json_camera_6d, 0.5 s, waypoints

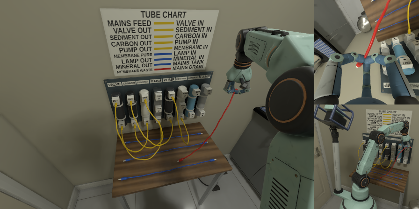R 382 -62 594, 21 67 71, -70 -41 59, 0, tips 0 -11 132, 2 1 132, -7 4 131. Base. Head -8 36. Camera 1547, 0 -81 -59
{"arm": {"position": [0.382, -0.062, 0.594], "rotation": [-0.682, 0.622, -0.385, -0.701, -0.406, 0.586], "gripper": 0.000, "thumb": [0.000, -0.011, 0.132], "index": [0.002, 0.001, 0.132], "middle": [-0.007, 0.004, 0.131]}, "base": [0.000, 0.000, 0.000], "head": [-0.142, 0.628]}

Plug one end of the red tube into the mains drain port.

{"arm": {"position": [0.379, -0.133, 0.547], "rotation": [-0.477, 0.714, -0.513, -0.866, -0.280, 0.415], "gripper": 0.035, "thumb": [0.000, 0.016, 0.105], "index": [-0.030, -0.017, 0.084], "middle": [0.023, -0.014, 0.090]}, "base": [0.000, 0.000, 0.000], "head": [-0.140, 0.629]}
